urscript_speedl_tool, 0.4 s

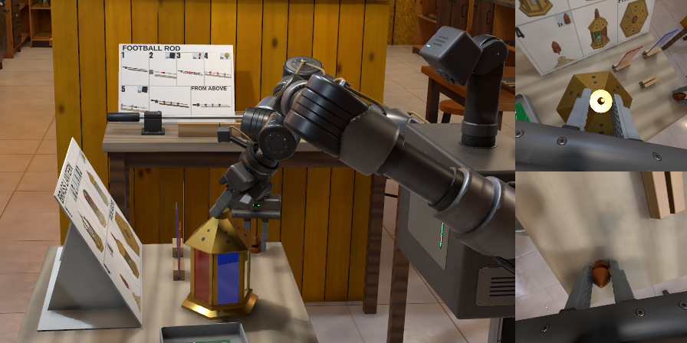R 14 723 1854, 0 100 0, -100 0 5, 26. L -55 536 1565, -51 80 32, 52 0 85, 29. Camera 1559, 1 28 96, 100 -3 0

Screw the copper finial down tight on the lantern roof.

speedl(in_tool([0.000, 0.000, 0.000, 0.00, 0.00, 0.00]), a=5) # right
rq_move(255) # right
speedl(in_tool([-0.001, 0.000, 0.002, 0.00, 0.00, 0.00]), a=5) # left
rq_move(141) # left
